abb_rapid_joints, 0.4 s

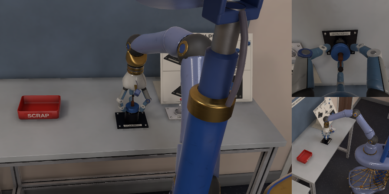R joints 36 41 32 81 -22 64 -36, 577 -144 72, 0 0 -100, 82 58 0, 59, tips 0 -37 146, 32 19 146, -33 19 146. Torso joints 492. Camera -299 423 792, 68 -49 -54, -54 -84 8
MoveAbsJ [35.6,41.3,31.6,81.0,-22.4,63.8,-35.9], vmax, fine, tool0;
g_MoveTo 59.4;
Set_thumb [0.0,-37.4,146.2];
Set_index [32.2,19.2,146.1];
Set_middle [-33.0,19.4,146.2];
Set_torso [492.2];

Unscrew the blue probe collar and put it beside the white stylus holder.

MoveAbsJ [35.8,41.4,31.8,80.8,-22.6,64.0,-37.0], vmax, fine, tool0;
g_MoveTo 54.5;
Set_thumb [0.0,-34.4,146.2];
Set_index [29.7,17.2,146.1];
Set_middle [-28.5,16.9,146.2];
